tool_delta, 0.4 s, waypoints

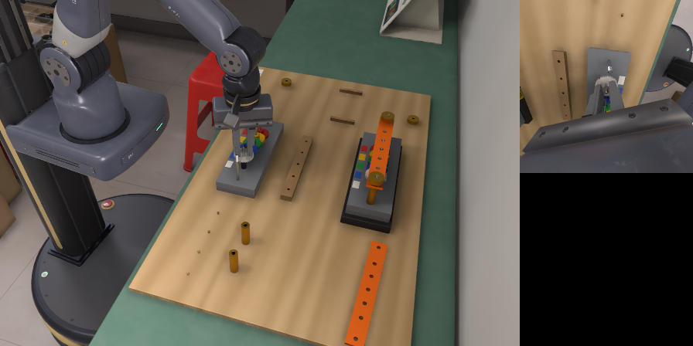R -31 632 716, 0 100 0, -99 0 -11, 14. Base. Camera 1521, 0 70 72, 100 0 0

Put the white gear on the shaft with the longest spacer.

R500500500500500500510 B500500500
